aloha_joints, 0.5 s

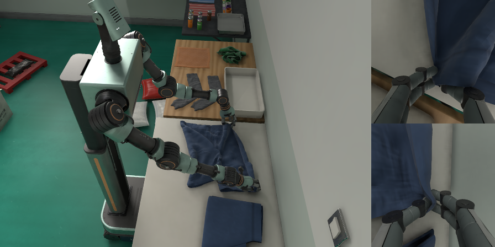R joints 35 -4 31 15 -21 -18, 721 -159 37, 70 16 -69, 70 5 72, 0, tips 0 -9 144, 12 2 147, -12 2 146. L joints 23 6 60 10 -63 8, 611 279 28, 33 -5 -94, -92 -22 -32, 0, tips 0 11 145, 12 -1 146, -12 -3 146. Torso joints 832. Base. Camera 392 -906 1336, -4 67 -74, 100 7 1
[0.396, 0.106, 1.049, 0.176, -1.107, 0.140, 0.00, 0.000, 0.011, 0.145, 0.012, -0.001, 0.146, -0.012, -0.003, 0.146, 0.615, -0.068, 0.533, 0.265, -0.368, -0.310, 0.00, 0.000, -0.009, 0.144, 0.012, 0.002, 0.147, -0.012, 0.002, 0.146, 0.832, 0.000, 0.000, 0.000]

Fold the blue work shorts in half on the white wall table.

[0.395, 0.106, 1.049, 0.176, -1.107, 0.140, 0.23, 0.000, 0.024, 0.146, 0.012, -0.023, 0.146, -0.012, -0.025, 0.147, 0.615, -0.068, 0.534, 0.265, -0.369, -0.311, 0.24, 0.000, -0.025, 0.146, 0.012, 0.025, 0.147, -0.012, 0.024, 0.147, 0.832, 0.000, 0.000, 0.000]
